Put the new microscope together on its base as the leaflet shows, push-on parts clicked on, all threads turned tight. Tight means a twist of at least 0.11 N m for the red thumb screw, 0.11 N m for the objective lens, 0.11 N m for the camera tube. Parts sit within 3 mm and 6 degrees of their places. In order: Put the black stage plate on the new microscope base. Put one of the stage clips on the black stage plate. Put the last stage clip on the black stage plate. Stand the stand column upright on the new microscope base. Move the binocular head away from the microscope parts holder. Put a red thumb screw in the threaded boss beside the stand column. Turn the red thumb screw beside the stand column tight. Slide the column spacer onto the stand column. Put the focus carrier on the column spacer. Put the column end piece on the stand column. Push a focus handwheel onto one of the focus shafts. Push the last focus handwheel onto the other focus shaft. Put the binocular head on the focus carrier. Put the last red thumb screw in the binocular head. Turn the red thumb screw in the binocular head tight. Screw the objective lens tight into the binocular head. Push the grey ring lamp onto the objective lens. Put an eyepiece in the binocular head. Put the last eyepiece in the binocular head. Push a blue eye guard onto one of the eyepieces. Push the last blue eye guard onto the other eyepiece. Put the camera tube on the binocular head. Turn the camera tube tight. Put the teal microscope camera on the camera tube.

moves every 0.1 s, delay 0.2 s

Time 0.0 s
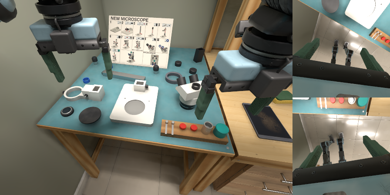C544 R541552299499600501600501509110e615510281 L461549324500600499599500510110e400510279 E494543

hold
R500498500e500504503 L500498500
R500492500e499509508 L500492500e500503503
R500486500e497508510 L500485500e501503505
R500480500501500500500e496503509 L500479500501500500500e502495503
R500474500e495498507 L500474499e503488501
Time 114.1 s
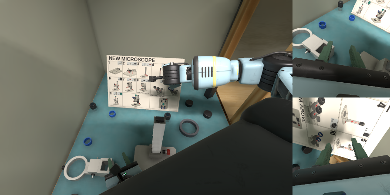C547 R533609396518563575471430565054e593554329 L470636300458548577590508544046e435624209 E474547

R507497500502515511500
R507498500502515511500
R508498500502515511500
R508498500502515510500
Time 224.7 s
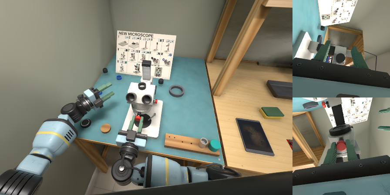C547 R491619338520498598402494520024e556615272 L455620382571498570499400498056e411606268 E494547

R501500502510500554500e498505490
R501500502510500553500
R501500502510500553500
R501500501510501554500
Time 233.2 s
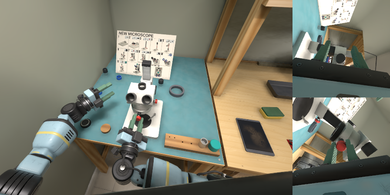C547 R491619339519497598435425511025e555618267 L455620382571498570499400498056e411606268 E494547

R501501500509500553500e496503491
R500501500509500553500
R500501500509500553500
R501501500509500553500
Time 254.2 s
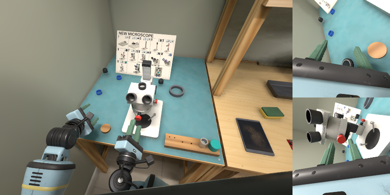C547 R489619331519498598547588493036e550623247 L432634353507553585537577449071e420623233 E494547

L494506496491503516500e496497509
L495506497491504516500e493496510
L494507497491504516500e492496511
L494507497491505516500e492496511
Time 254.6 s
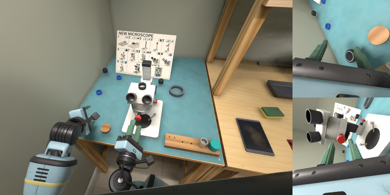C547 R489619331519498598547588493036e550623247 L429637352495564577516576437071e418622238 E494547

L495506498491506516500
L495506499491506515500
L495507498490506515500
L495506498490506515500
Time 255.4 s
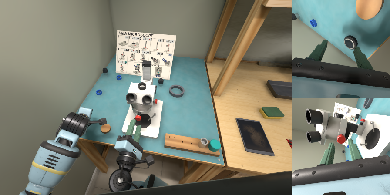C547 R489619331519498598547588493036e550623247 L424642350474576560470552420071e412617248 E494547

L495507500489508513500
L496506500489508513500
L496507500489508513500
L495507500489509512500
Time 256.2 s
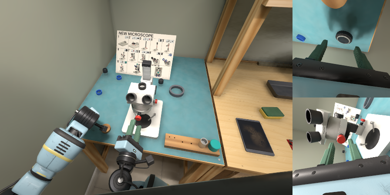C547 R489619331519498598547588493036e550623247 L420648350456579543438508422071e409611259 E494547

L500501500499501501500
L500500500
hold
L499500501
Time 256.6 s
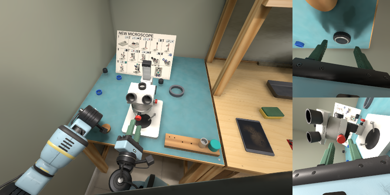C547 R489619331519498598547588493036e550623247 L420649349454579540435500424071e409610260 E494547

L496506503
L493511505
L492514506
L492515508
L492514507
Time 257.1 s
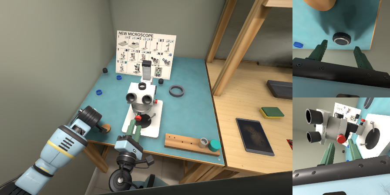C547 R489619331519498598547588493036e550623247 L418652351454579540435500424071e409610260 E494547

L493511506
L496506503
hold
hold
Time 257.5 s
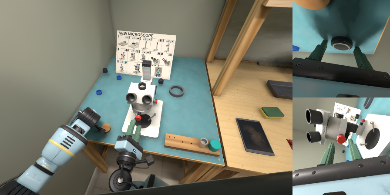C547 R489619331519498598547588493036e550623247 L414658354454579540435500424071e410610261 E494547

R500500500500500500535 L500500499500500500474
hold
L500500500
hold
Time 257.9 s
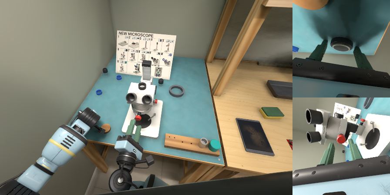C547 R489619331519498598547588493059e550623247 L414658354454579540435500424055e409610261 E494547

hold
hold
R501500500500500499500
R501501499499500494500
R502502498499499488500
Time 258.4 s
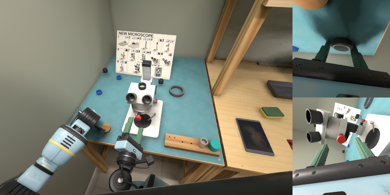C547 R489619331519498598548588493071e550623247 L414658354454579540435500424054e410610261 E494547

R503503497499499484500
R504503497499500482500
R503502497499500481500
R503502497499499481500
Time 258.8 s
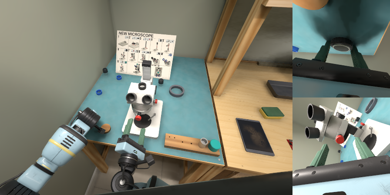C547 R490620330517496598566575491071e552624247 L414658354454579540435500424054e409610261 E494547

R503503497499499483500
R503503497499500484500
R503502497499501482500
R504502497499500482500
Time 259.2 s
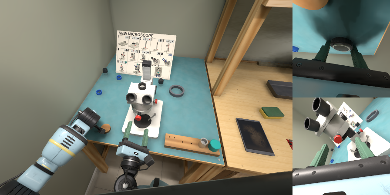C547 R491621328515493599583554491071e555624246 L414658354454579540435500424054e409610261 E494547

R504503497499500483500e508500503
R503503498499501483500
R503502498499501482500
R503502497499500482500
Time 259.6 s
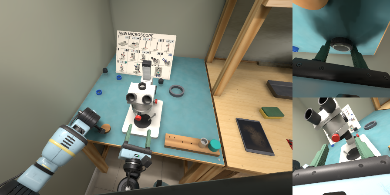C547 R493622327514491599595530489071e558624247 L414658354454579540435500424054e409610261 E494547

R503503497500500483500
R503503497500501483500
R503503497499501483500
R503502497499501482500
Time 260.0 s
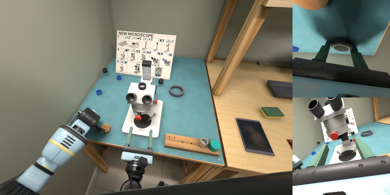C547 R494624326512488599599503488071e560624247 L414658354454579540435500424054e409610261 E494547

R503502497500501483500
R503502497500501484500
R503503497500501483500
R503503497500501482500e506499503
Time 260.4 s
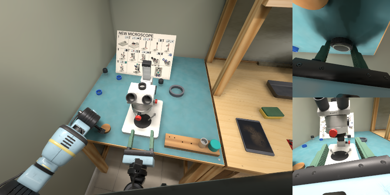C547 R496625324511486598597478486071e562624246 L414658354454579540435500424054e410610261 E494547

R503503497500502482500
R503502498500502483500
R503502497500502483500
R504502497501502482500
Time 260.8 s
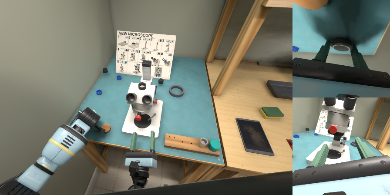C547 R497626323509484598587452484071e565624247 L414658354454579540435500424054e410610261 E494547

R504503497501502482500
R503503497500502483500
R502502497500502483500
R503502497501502483500
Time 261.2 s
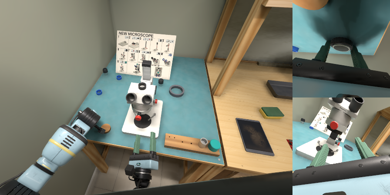C547 R498627322507481598570431481071e567624246 L414658354454579540435500424054e410610261 E494547

R504503497501502483500
R503503497500502483500
R503502497500503483500
R503502497501503483500
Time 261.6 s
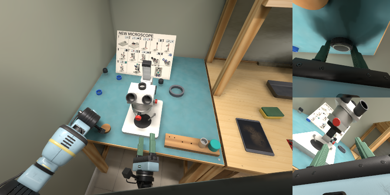C547 R500628321505479598549415479071e569624245 L414658354454579540435500424054e410610261 E494547

R503503497501503482500e505500503
R503503497501503482500
R503502498501503483500
R503502498502503483500
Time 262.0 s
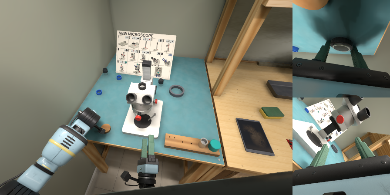C547 R501629319504476597524406476071e571624245 L414658354454579540435500424054e409610261 E494547

R504503497502503483500
R504503497501503483500
R503502497501503483500
R503502497501504483500
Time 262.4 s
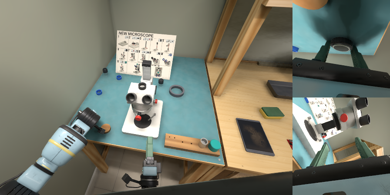C547 R503630318502473596494404474071e573624245 L414658354454579540435500424054e409610261 E494547

R503503497502504483500
R503502497502504483500
R503502497502504483500
R503502497502504484500
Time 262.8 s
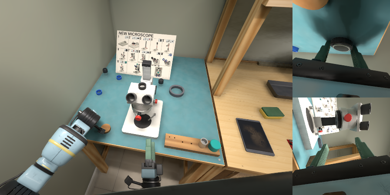C547 R504631316500471596468409473071e574624244 L414658354454579540435500424054e409610261 E494547

R503503497501504483500
R503503497501504484500
R502501498501502490500
hold
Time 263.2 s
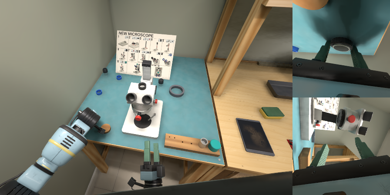C547 R505632315499469595446420473071e575624242 L414658354454579540435500424054e409610261 E494547

hold
hold
R501502499501502494500
R503503498502504487500
R504503497502504483500e504499501
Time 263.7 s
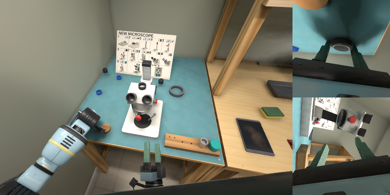C547 R505632315498469595444422473071e576624242 L414658354454579540435500424054e409610261 E494547

R503502497502504482500e505498502
R503502497502505483500
R503502497503505484500
R503503497503505484500
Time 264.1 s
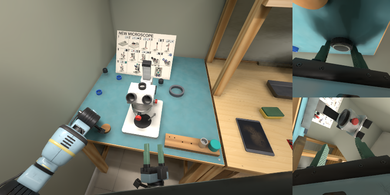C547 R507634314496466594422442476071e577623242 L414658354454579540435500424054e410610261 E494547

R503503497502505483500
R504502496502505482500
R504502497503505483500
R503502497503505485500
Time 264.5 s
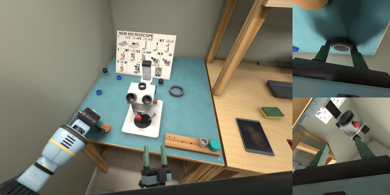C547 R508635313495464593410462480071e579623241 L414658354454579540435500424054e410610261 E494547

R502502498502504489500 L500498500
R501501499501502494500 L502489499500501500500
L506479497499503500500
R500500500 L517473491496508501500e497501498
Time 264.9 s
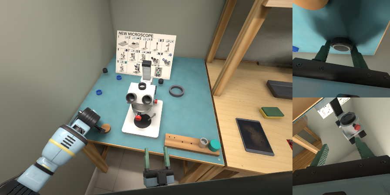C547 R509636311494462592403481486071e579623240 L414657354454579540434500425054e409610261 E494547

L528472485494513501500
L534473483493516501500
L534473483494517501500
L533477484494518501500
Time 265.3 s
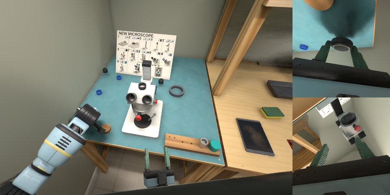C547 R509635311493462592403482486071e579623240 L423646349459581542424495435054e407609260 E494547

L532480484494518501500
L531482485495518501500
L530484486496518501500
L528486488496518502500
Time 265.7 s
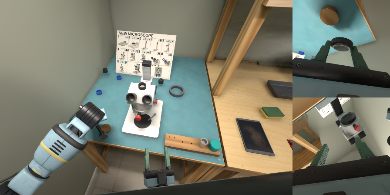C547 R509635311493462592403482486071e579623240 L438636342470584544410489458054e406608261 E494547

L528486489497519502500
L528488488497519502500
L526490488498519502500
L526491489498519501500e503499503
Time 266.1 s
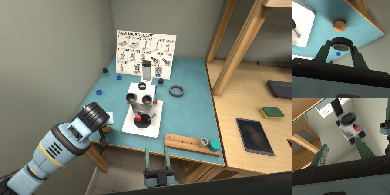C547 R509635311493462592403482486071e579623240 L450629336480586547402485486054e406607263 E494547

L525492489498518502500
L526492489499518502500
L526492490499519502500
L525492490500519502500
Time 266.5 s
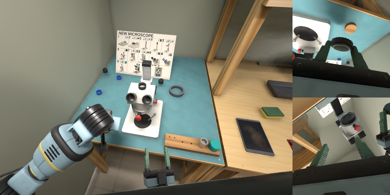C547 R509635311493462592403482486071e579623240 L461625331491587548403482514054e407606265 E494547

L525493490500519502500e494487513
L525494490500519502500e490479519
L524495490500519502500e493481518
L524496489500519502500e495482517
